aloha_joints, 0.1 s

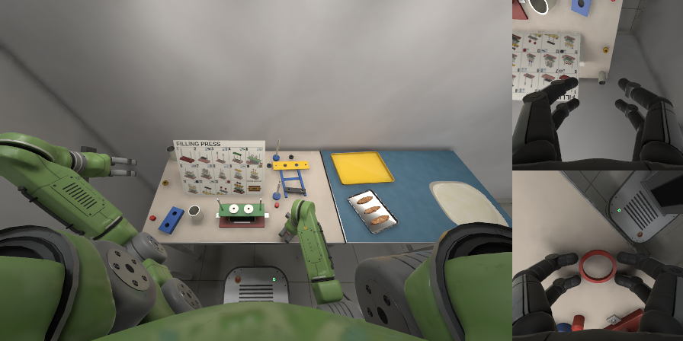R joints -6 -37 38 89 145 109 17, 324 -170 841, 0 0 -100, -70 72 0, 50, tips 18 -33 132, 18 33 132, -18 33 132, -18 -33 132. L joints 48 -15 75 79 138 155 -9, 439 458 1199, 50 1 -87, 0 100 1, 58, tips 19 37 147, 18 -37 147, -18 -37 146, -18 37 147. Torso joints 843. Base. Camera 103 1 1678, 56 0 -83, -1 -100 0
[0.836, -0.267, 1.305, 1.381, 2.408, 2.700, -0.159, 0.46, 0.019, 0.037, 0.147, 0.018, -0.037, 0.147, -0.018, -0.037, 0.146, -0.018, 0.037, 0.147, -0.111, -0.648, 0.669, 1.551, 2.529, 1.906, 0.296, 0.39, 0.018, -0.033, 0.132, 0.018, 0.033, 0.132, -0.018, 0.033, 0.132, -0.018, -0.033, 0.132, 0.843, 0.000, 0.000, 0.000]

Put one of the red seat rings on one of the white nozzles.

[0.836, -0.267, 1.305, 1.381, 2.408, 2.700, -0.159, 0.46, 0.018, 0.038, 0.146, 0.018, -0.037, 0.147, -0.018, -0.037, 0.147, -0.018, 0.037, 0.146, -0.111, -0.648, 0.670, 1.551, 2.529, 1.906, 0.296, 0.31, 0.018, -0.028, 0.131, 0.018, 0.028, 0.131, -0.018, 0.029, 0.131, -0.018, -0.029, 0.131, 0.843, 0.000, 0.000, 0.000]
